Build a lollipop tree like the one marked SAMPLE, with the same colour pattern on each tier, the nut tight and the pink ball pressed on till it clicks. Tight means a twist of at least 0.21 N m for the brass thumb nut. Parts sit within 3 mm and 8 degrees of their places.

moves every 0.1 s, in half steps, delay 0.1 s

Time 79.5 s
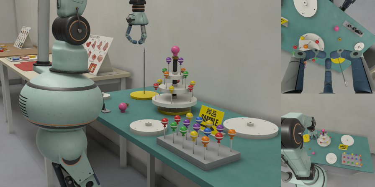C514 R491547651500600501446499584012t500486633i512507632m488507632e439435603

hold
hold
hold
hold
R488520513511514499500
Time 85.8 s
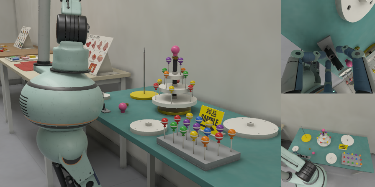C514 R425623685547587482581450470036t500486633i527516647m473516647e408486676

Ri491494501m509494501
Ri488493498m512493498
Ri487493497m513493497
Ri487493496m513493496
Ri485494495m515493495
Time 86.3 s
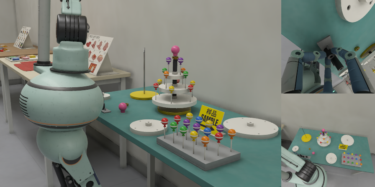C514 R425623685547586482581450470018t500486633i516508648m484508648e408486676

hold
Rm515496495
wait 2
R499484502
R501464502
R512444508500498500500
R527430516
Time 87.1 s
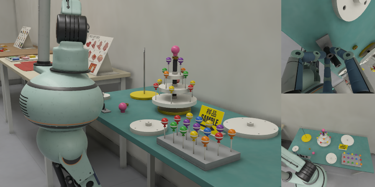C514 R425619685547587482581450470016t500486633i515504649m484506650e408483674

R546420528500496500500
R566414538498494499500
R578414546499494498500
R583416549499494498500
R585416552499494498500
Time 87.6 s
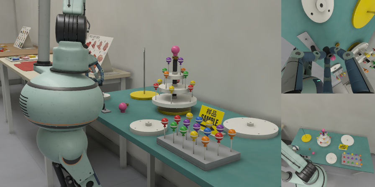C514 R439597693547587484582450473016t500486633i515504649m484506650e421467665

R585414552501494498500
R585416550501494498500
R587418551499492498500
R587418553499492496500
R587416553501494496500
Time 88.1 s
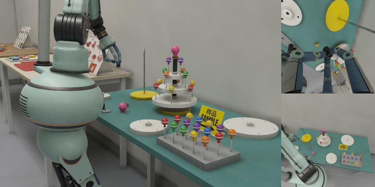C514 R462574708548586487584450479016t500486633i515504649m484506650e434458656

R585418550501494498500
R585422550501494498500
R580436548501494498500
R574452545
R562472537
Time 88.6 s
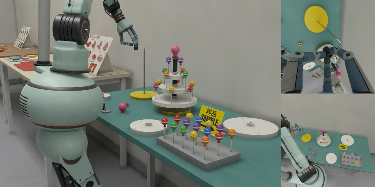C514 R486552722550586490585449484016t500486633i515504649m484506650e442457654

R548486527
R528494517
R509498505501498498500
hold
hold
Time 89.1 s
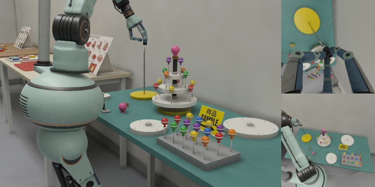C514 R497548728550586491585449484016t500486633i515504649m484506650e447461657

R500502500
R498506501
R496508501501502498500
R494510498
R496512499
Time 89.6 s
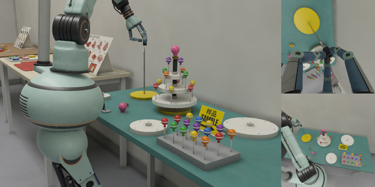C514 R496549728551585491584448484016t500486633i515504649m484506650e446461657

R498512499
R500512500
R500510500
R500510500
R500512500
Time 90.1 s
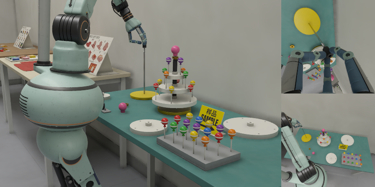C514 R496552728551585491584448484016t500486633i515504649m484506650e446462658

R500512500
R500510500
R500510500
R500508500
R500506500
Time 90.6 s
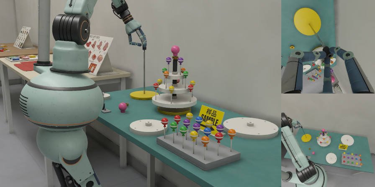C514 R496555728551585491584448484016t500486633i515504649m484506650e446463659

R500502500
hold
hold
R500508500
R500516500
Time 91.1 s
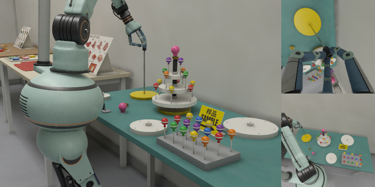C514 R496556728551585491584448484016t500486633i515504649m484506650e447464659

R500522500
R500524500
R500528500
R500532500
R500536500
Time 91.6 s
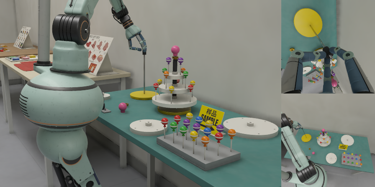C514 R496563728551585491584448484016t500486633i515504649m484506650e447466661

R500542500
R500552500
R500560500
R500562500
R498562499
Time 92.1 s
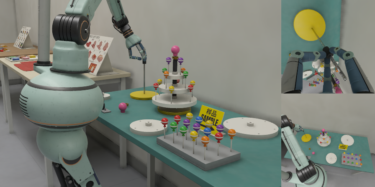C514 R496577728551585490584448484016t500486633i515504649m484506650e448472666

R498562499
R500562500
R500562500
R501562498
R499562498
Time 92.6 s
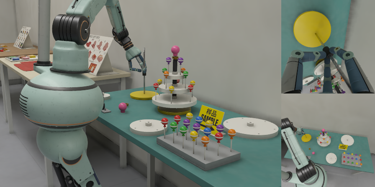C514 R496594728551585490584448484016t500486633i515504649m484506650e450482672

R498562499
R500564500
R500562500
R498562499
R498560499
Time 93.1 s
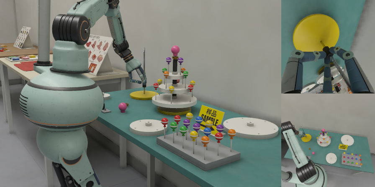C514 R496611728551585490584448484016t500486633i516503649m485506650e451493677

R499546498
R500530500
R500518500
R500508500
R498506499
